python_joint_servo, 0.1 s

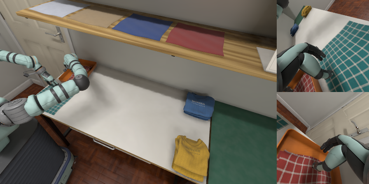R joints 92 63 -73 91 112 -48 -10, 633 -128 887, 19 5 -98, 43 89 13, 43, tips 13 12 104, 17 67 105, 4 67 105. L joints 106 35 -78 100 114 -59 3, 440 -105 881, 6 4 -100, 14 99 4, 42, tips 13 -12 104, 18 -67 106, 3 -67 106. Torso joints 144. Base. Camera -149 -835 1641, 67 11 -74, 21 -98 5
right.servo_j([1.602, 1.108, -1.268, 1.587, 1.961, -0.835, -0.173])
right.gripper.move(0.043)
right.move_thumb(0.013, 0.012, 0.104)
right.move_index(0.017, 0.067, 0.105)
right.move_middle(0.004, 0.067, 0.105)
left.servo_j([1.845, 0.604, -1.368, 1.751, 1.990, -1.031, 0.049])
left.gripper.move(0.042)
left.move_thumb(0.013, -0.012, 0.104)
left.move_index(0.018, -0.067, 0.106)
left.move_middle(0.003, -0.067, 0.106)
torso.move(0.144)
base.move(0.000, 0.000, 0.000)

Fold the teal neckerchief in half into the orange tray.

right.servo_j([1.599, 1.166, -1.273, 1.706, 1.992, -0.884, -0.134])
left.servo_j([1.831, 0.632, -1.370, 1.873, 1.946, -0.986, 0.123])
left.move_index(0.018, -0.066, 0.105)
left.move_middle(0.003, -0.066, 0.106)
